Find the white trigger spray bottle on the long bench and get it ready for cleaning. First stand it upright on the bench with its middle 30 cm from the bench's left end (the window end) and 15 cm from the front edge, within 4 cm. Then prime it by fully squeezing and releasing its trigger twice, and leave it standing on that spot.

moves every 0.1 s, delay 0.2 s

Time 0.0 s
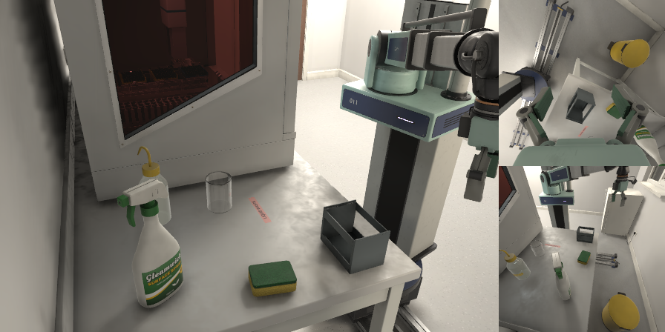C529 R602594399506599492436498423096e601542428

hold
R494501499501500501500
R486502498502500503500
R471505495505500506500
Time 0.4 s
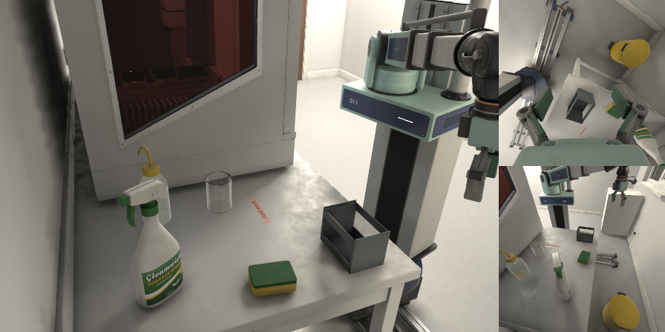C529 R602594399506599492436498423096e601542428

R458507493508500509500
R445510492510500511500
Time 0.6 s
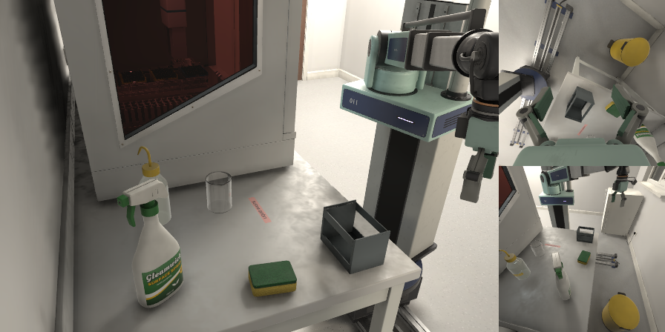C529 R599594399504600493436497423096e600542427

R437511491511500513500
R432511491512500514500
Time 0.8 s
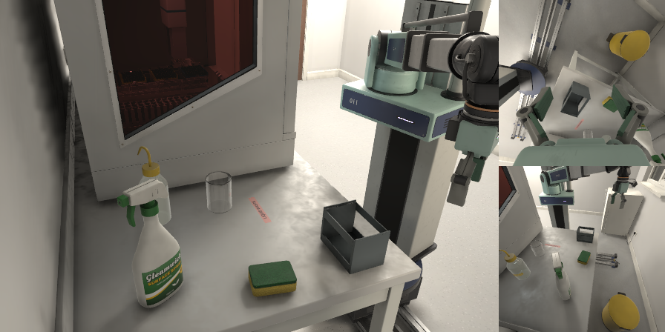C529 R592595397499600498436498423096e597543424

R431511490512500515500
R430510490512501515500
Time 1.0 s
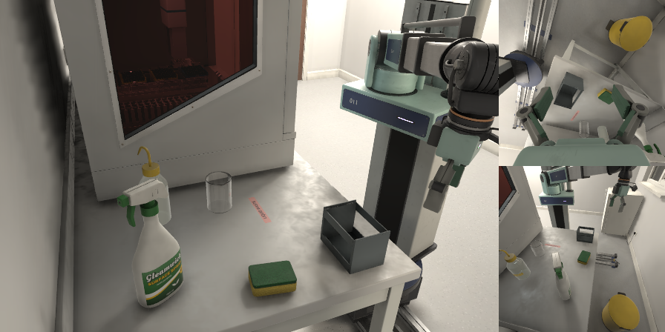C529 R582597396492600504437498423096e592544419

R431511491512501515468
R430510491513500515500
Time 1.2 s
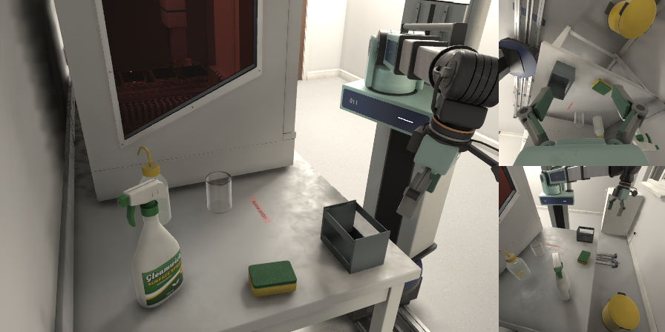C529 R570599394484598511437498423096e586546414

R431510492513500515500
R430509492513500515500
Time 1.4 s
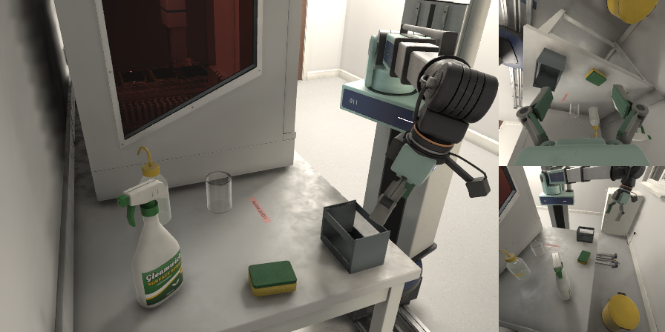C529 R559601393476595518436498423096e580549408

R430509492512500515500
R430508493512500514500
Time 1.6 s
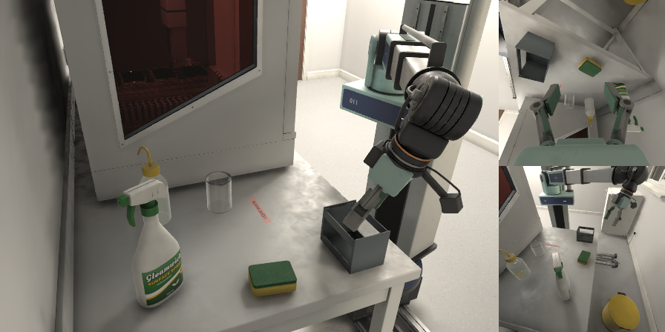C529 R547602392468591525437499423065e573552403

R430509493512500514500
R430508494510500512500
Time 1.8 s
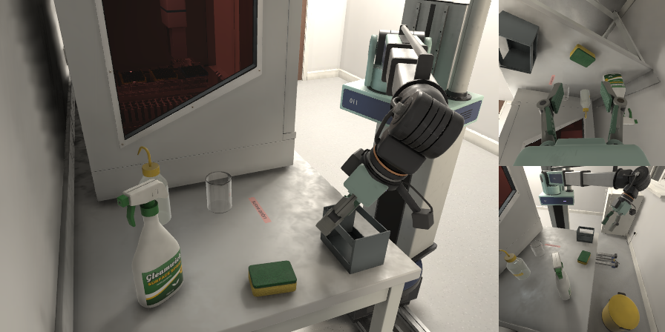C529 R535604390461587531437499423064e567556397

R431507495508500510500
R430507496506500507500
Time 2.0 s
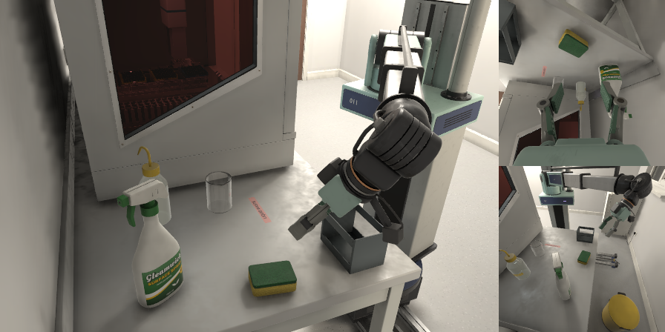C529 R524605389455581537436500423064e559560393

R431506497
R430506498
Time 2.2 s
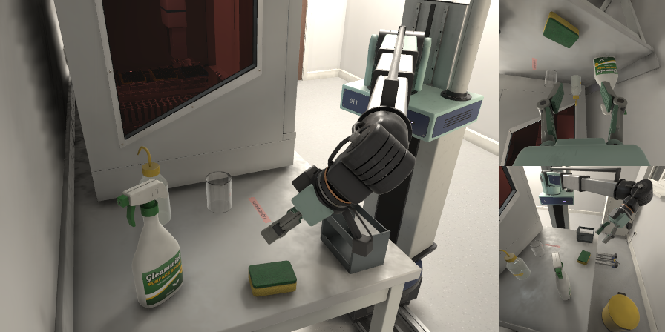C529 R512606388450577541436500423064e551563389

R430505500
R433502504500499501500
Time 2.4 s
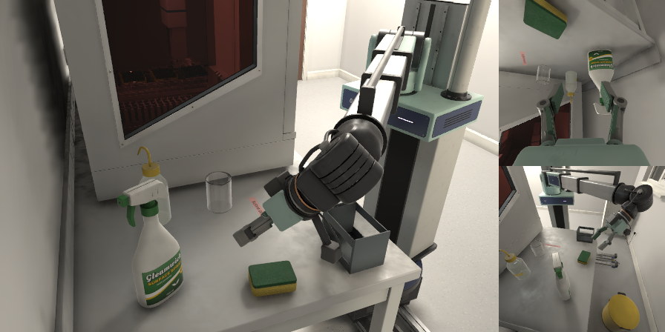C529 R501607388449575542436500423064e542565387

R436500507
R447497510
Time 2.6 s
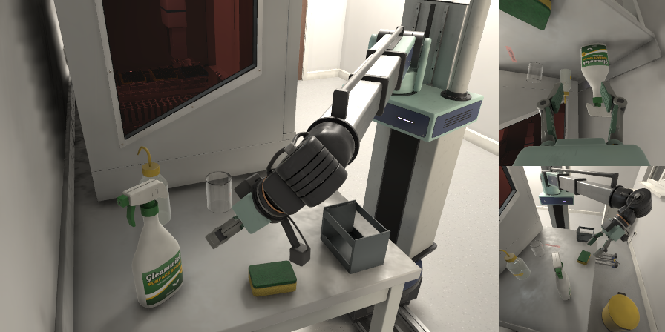C529 R489608388449575543436500423064e532566386

R459495511
R474495510500500500500
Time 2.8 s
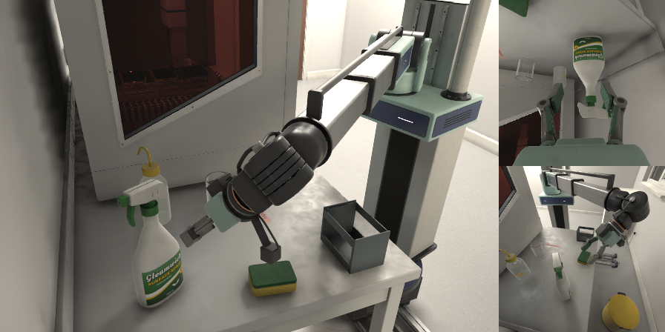C529 R479608389448574542437500423064e522567387

hold
hold
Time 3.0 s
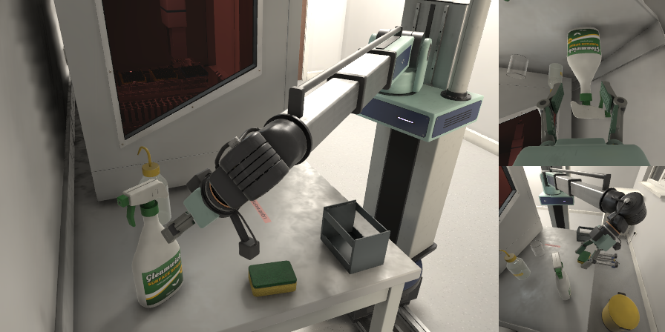C529 R472607391448574542437500423064e515566388

hold
R500500500
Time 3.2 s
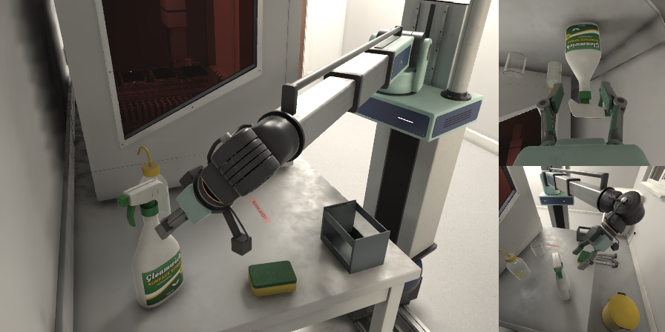C529 R470607392448574542437500423064e512565389

hold
R499501501500500500477
R495504503501500501500
R490508506502500503500
R483512510504500504500
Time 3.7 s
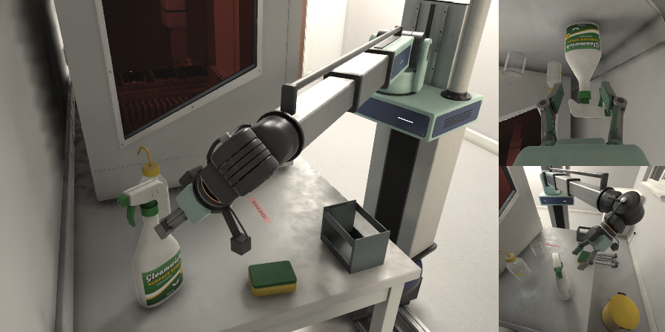C529 R470607392448574542437500423064e512565390

R479513514504499505500
R476511517504499504500
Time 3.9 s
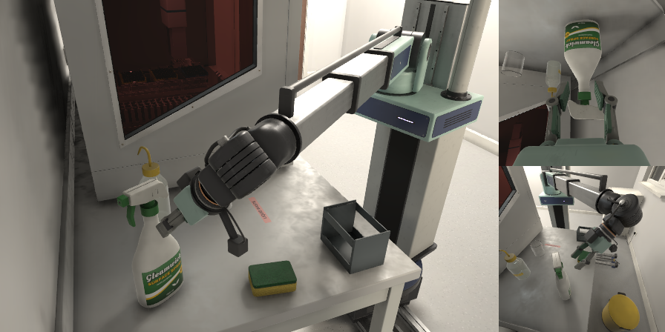C529 R468608393447573543437500423041e511567390

R476508519
R477505518501500502500
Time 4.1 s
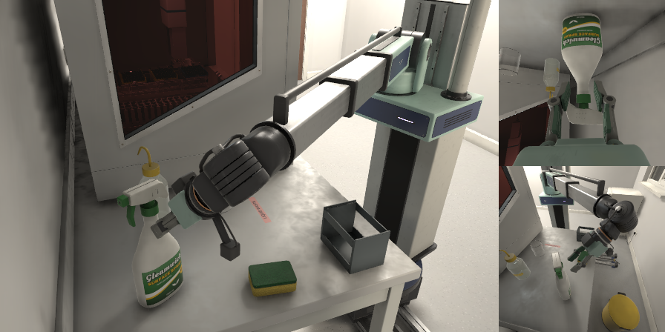C529 R464611396445570545437500422041e509570391

R479503516
R484501513
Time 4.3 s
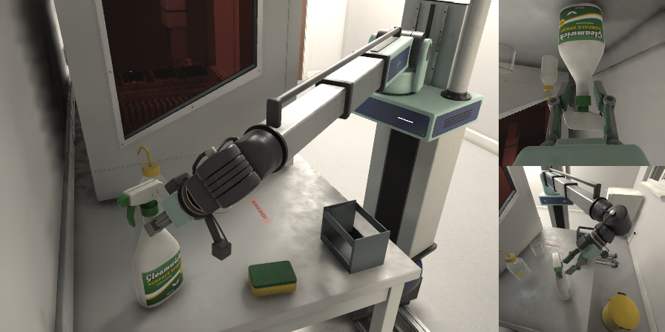C529 R460612399444569546437500422041e506572393

R488500509
R493500506
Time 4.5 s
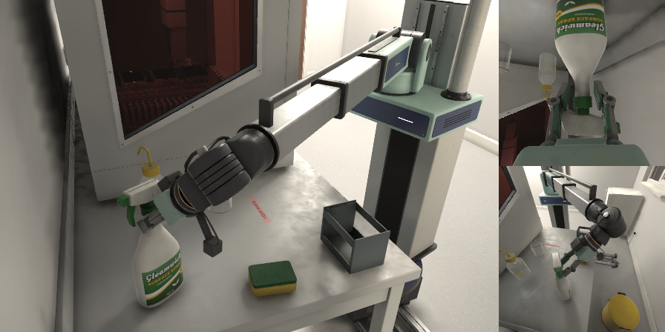C529 R457612401443568546437500422041e503573396

hold
hold
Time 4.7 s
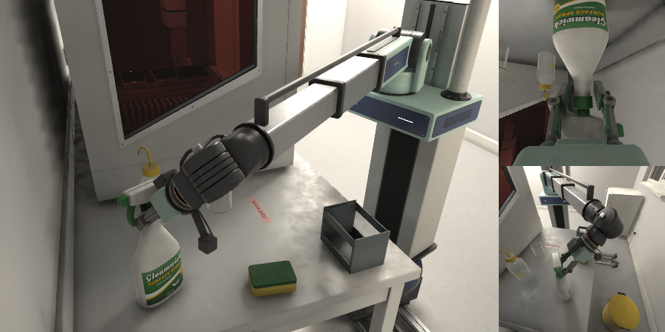C529 R455612403443568546437500422041e501573397

R500500500500500500460
hold
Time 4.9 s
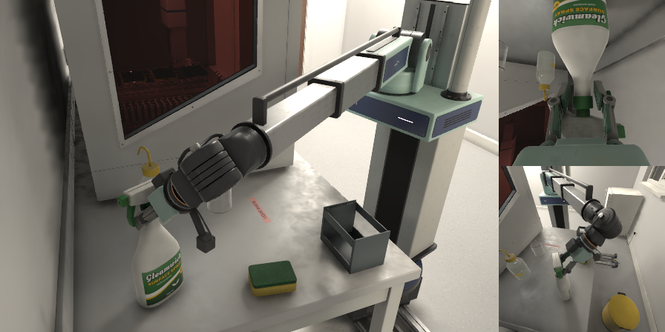C529 R454612403443568546437500422041e501573398

hold
hold
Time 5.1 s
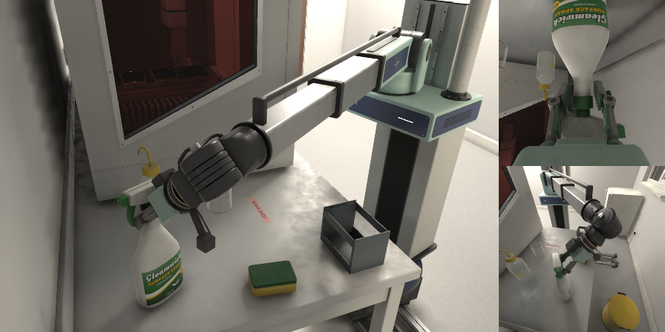C529 R454612403443568546437500422041e501573398

hold
hold
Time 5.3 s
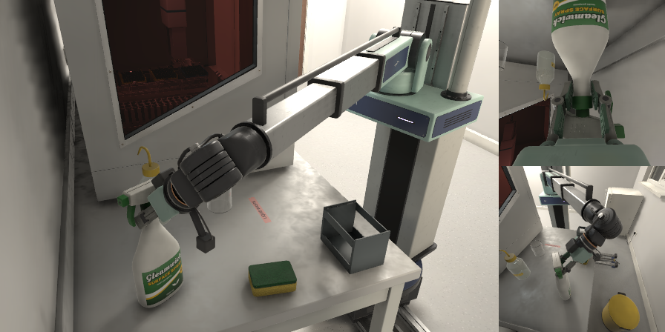C529 R454612403443568546437500422032e501573398

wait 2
R501494501
R502488502
R505480504
R508473507
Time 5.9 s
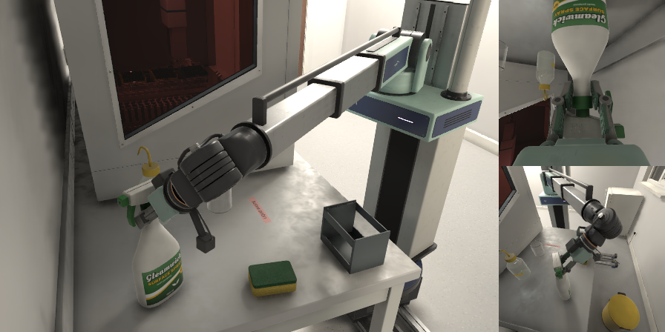C529 R454612403443568546437500422032e501573398

R510472508
R510476508
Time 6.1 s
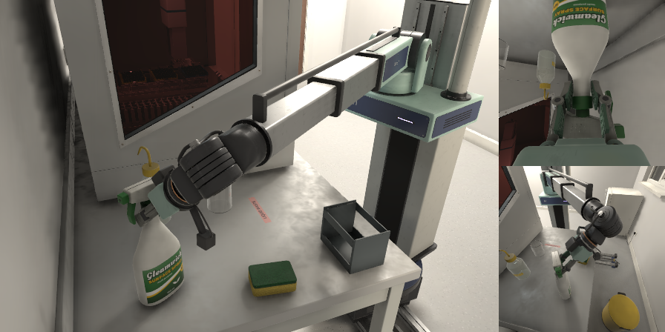C529 R455610404443569546437500422032e501571399

R508484506
hold
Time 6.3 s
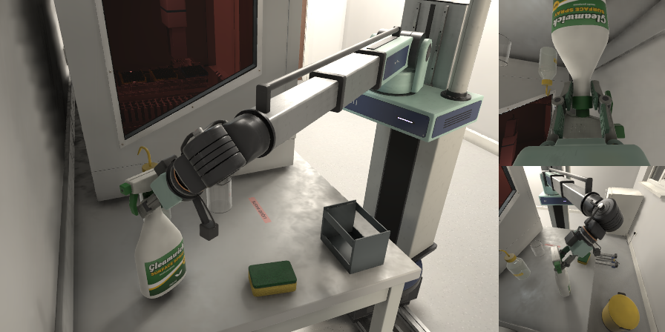C529 R456606405443569546437500422032e502567400

R502496501
hold
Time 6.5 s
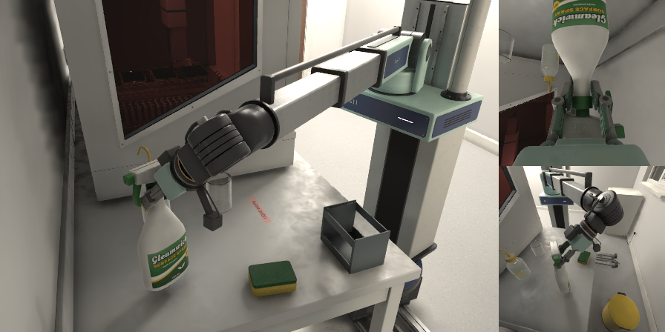C529 R458603406443569546437500422032e504565401

hold
hold
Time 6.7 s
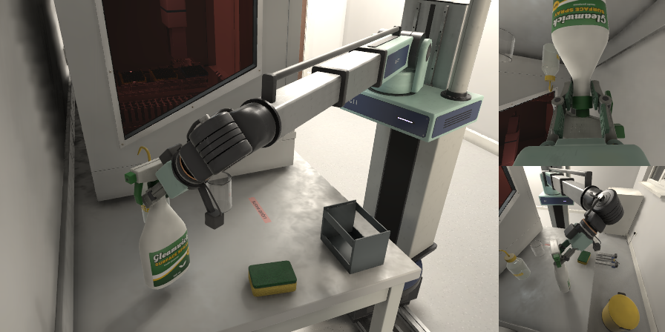C529 R458603406443569546437500422032e504564401

R507498506
R515498513501499501500
R527497523501497501500
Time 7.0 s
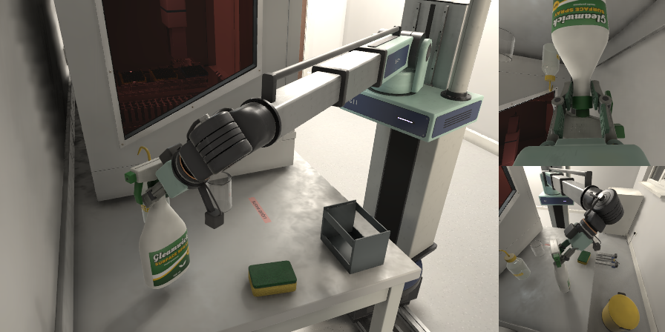C529 R458602406443569546437500422032e504564401

R536497532501496500500
R544497539500496500500
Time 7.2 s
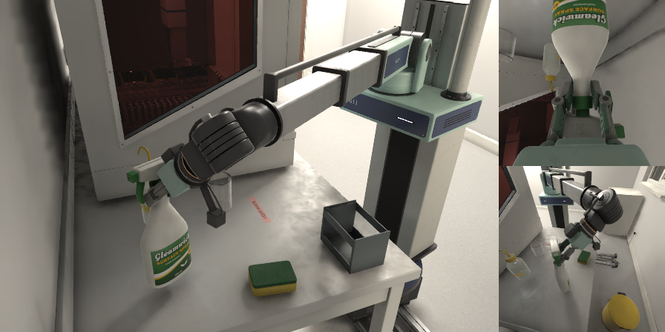C529 R460603408443568546437500422032e506564403

R549497543500496500500
R552498545500496500500
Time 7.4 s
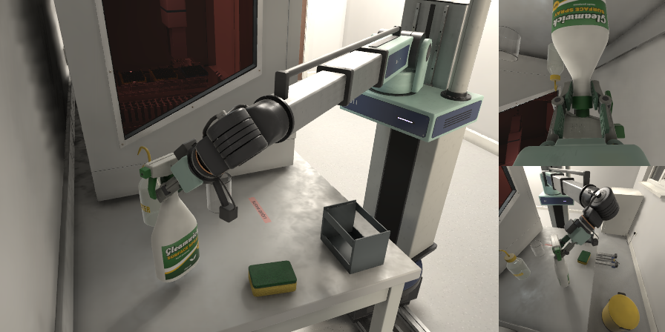C529 R465602412442568545439500421032e512565408

R552498545500496500500
R551498546500496500500
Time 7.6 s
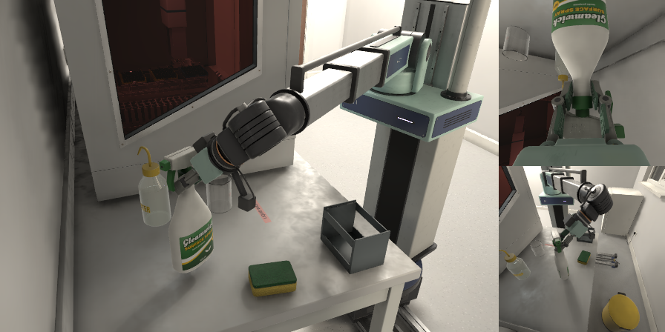C529 R472602419441568543441500419032e519564416

R551498545500496500500
R552498545500495500500
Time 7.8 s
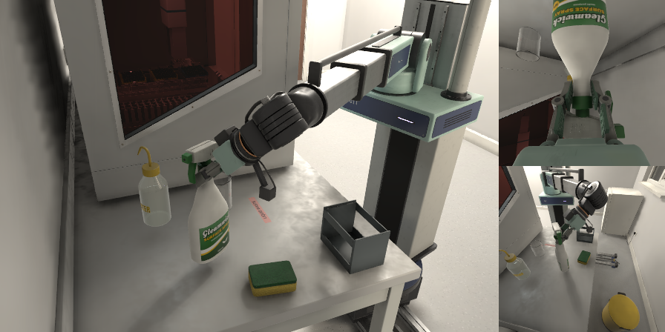C529 R481602427440568542443500418032e528565425

R552498545500495500500
R551498546500496500500
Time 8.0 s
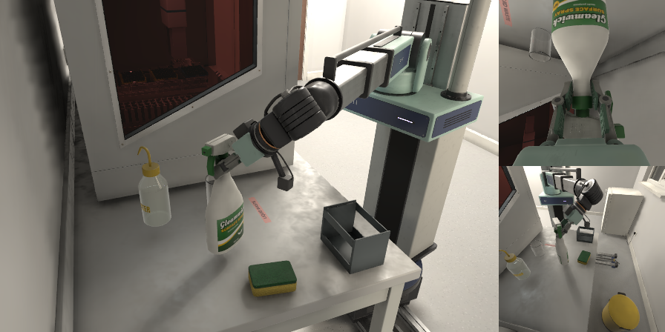C529 R489602434439568540445500416032e537565433

R551498546501496501500
R552498546501496501500
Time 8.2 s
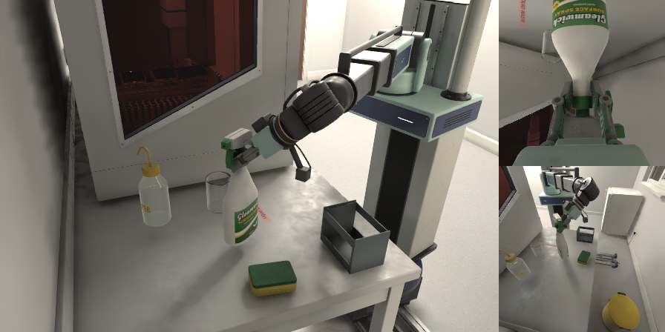C529 R498602442438568538448500415032e546565442

R552498546501496500500
R551499545500496500500
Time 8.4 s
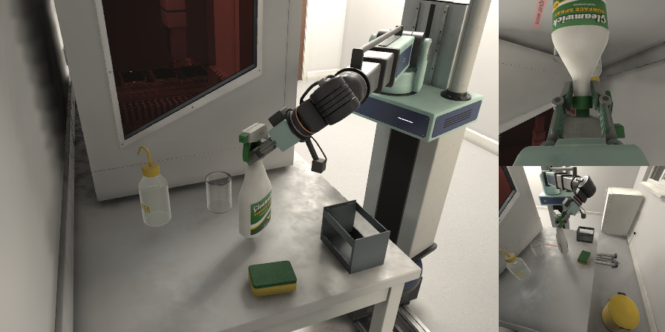C529 R506602449437568537450500414032e554565451

R550500544500496500500
R547505542500495500500
